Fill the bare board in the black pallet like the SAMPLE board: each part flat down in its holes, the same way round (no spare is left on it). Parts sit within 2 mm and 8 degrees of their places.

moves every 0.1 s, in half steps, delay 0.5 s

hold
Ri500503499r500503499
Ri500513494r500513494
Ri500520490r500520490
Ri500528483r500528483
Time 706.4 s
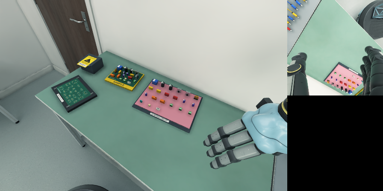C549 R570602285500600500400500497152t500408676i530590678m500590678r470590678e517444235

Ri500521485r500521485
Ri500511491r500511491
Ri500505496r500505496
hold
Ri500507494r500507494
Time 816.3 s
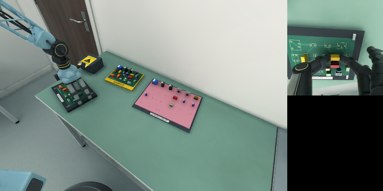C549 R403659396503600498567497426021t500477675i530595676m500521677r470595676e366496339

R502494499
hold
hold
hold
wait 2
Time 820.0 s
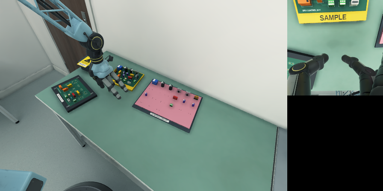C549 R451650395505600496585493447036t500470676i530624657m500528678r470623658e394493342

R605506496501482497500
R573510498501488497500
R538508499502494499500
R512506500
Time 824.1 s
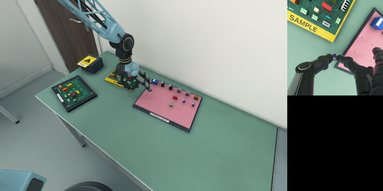C549 R479650396510600501600490500007t500483675i530605671m500513677r470605671e420495341

R363500517501456502500
R362500516500456500500
R362500516498458501500
R369502516499460503500
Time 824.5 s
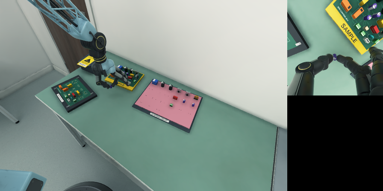C549 R449650400510599503594490534007t500483675i530599675m500513677r470597675e406489338

R393504512501466502500
R420510509501474502500
R454524506501486502500
R483534504500494500500
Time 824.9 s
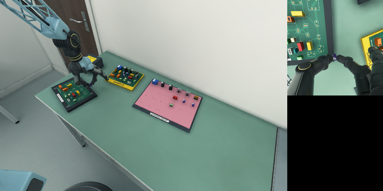C549 R418650404508599506578490562007t500483675i530598676m500513677r470595676e393487336

R498528501
R500516500
R502506499
hold
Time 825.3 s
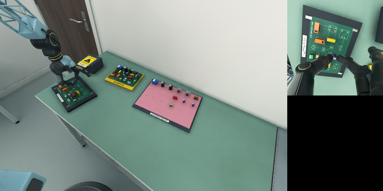C549 R394651407506600508559490580007t500483675i530598676m500513677r470595676e384488336

hold
hold
hold
R502502499498500501500
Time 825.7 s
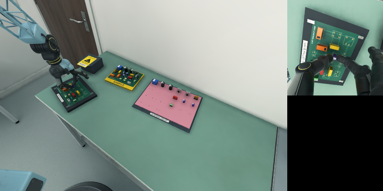C549 R392657407506600508556490582007t500483675i530598676m500513677r470595676e382491339

R503504498
R502506499498498501500
R499506498
R500506500
R500506500
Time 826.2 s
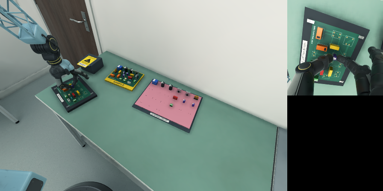C549 R392657407505600508557491582007t500483675i530598676m500513677r470595676e382492339

R500508500
hold
R502502499
hold
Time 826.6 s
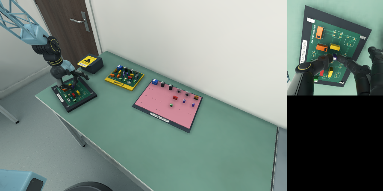C549 R392659407505600507556492582007t500483675i530598676m500513677r470595676e384492340

hold
hold
Rt500503499m500495498
Rt500499500m500499500
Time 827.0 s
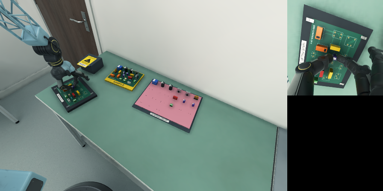C549 R392660407505600507556492582007t500483675i530598676m500513677r470595676e384493341

Rm500501500
Rt500499500
Rt500499500m500501500
R500498500t500499500m500501500
R500490500t500495500m500504500
R500476500500502500500
R507452500500504500500t500497500i500508496m500504500r500509496
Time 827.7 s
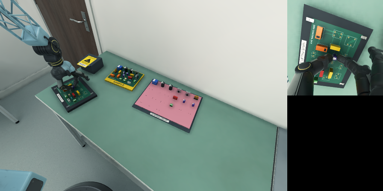C549 R392660407505600507556492582010t500482675i530598676m500515678r470595676e384493341

R521436499500510500500i500516491m500503500r500517491
R554448496500526500500t500499500i500520487r500517490
R587470494498544501500i500515489r500516489
R617488493498558501500i500509492r500514490
